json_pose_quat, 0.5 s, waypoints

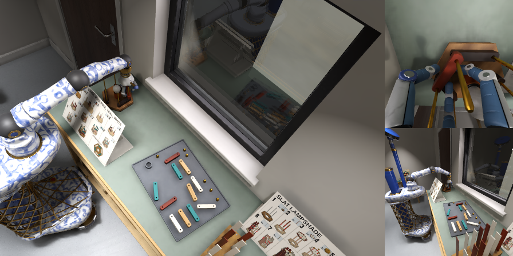R 683 36 70, 0 0 -100, -88 47 0, 38, tips 0 -29 147, 23 13 146, -23 13 146. Base. Camera 55 -900 1423, 47 30 -83, 71 -69 15
{"arm": {"position": [0.683, 0.036, 0.070], "rotation": [0.001, -0.516, 0.856, -0.001], "gripper": 0.038, "thumb": [0.000, -0.029, 0.147], "index": [0.023, 0.013, 0.146], "middle": [-0.023, 0.013, 0.146]}, "base": [0.000, 0.000, 0.000]}

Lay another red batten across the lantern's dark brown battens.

{"arm": {"position": [0.683, 0.036, 0.103], "gripper": 0.043, "thumb": [0.000, -0.030, 0.147], "index": [0.026, 0.015, 0.146], "middle": [-0.026, 0.014, 0.147]}}
